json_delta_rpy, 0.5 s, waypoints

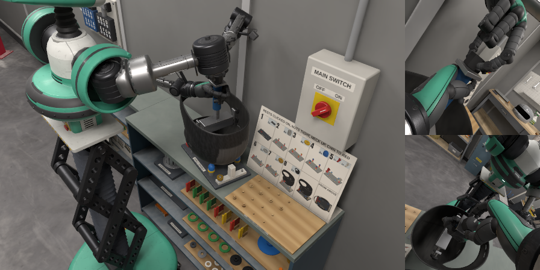R 448 -194 439, 1 0 -100, -99 15 -1, 33, tips 15 23 124, 24 71 125, 6 71 125, -10 40 63, -21 40 57. L 430 -246 371, -22 -97 -7, -94 23 -25, 0, tips 19 -60 119, 23 -66 124, 5 -33 79, -9 -24 88, -20 -36 96. Base. Camera -359 -1061 1095, 50 60 -62, 76 -65 0

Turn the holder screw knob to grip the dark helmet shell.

{"right": {"position": {"x": 0.0, "y": -0.6, "z": 0.8}, "rotation": {"roll": 0.2, "pitch": -0.1, "yaw": -51.9}, "grip": 0.17, "thumb": {"thumb_x": 3.0, "thumb_y": 29.7, "thumb_z": -9.9}, "index": {"index_x": -1.9, "index_y": -17.7, "index_z": -4.8}, "middle": {"middle_x": 0.3, "middle_y": -15.7, "middle_z": -5.2}, "ring": {"ring_x": 0.0, "ring_y": 0.0, "ring_z": -3.8}, "little": {"little_x": 0.4, "little_y": 0.0, "little_z": -2.8}}, "left": {"position": {"x": -0.7, "y": 0.3, "z": 1.1}, "rotation": {"roll": 0.8, "pitch": -0.4, "yaw": 0.1}, "thumb": {"thumb_x": 1.1, "thumb_y": -3.2, "thumb_z": -0.7}, "index": {"index_x": -1.7, "index_y": 16.1, "index_z": -6.6}, "middle": {"middle_x": 0.1, "middle_y": 0.1, "middle_z": -3.1}, "ring": {"ring_x": 0.0, "ring_y": 0.4, "ring_z": -0.7}, "little": {"little_x": 2.5, "little_y": 0.9, "little_z": -1.0}}, "base": {"forward": 0.0, "left": 0.1, "turn_left": 0.0}}
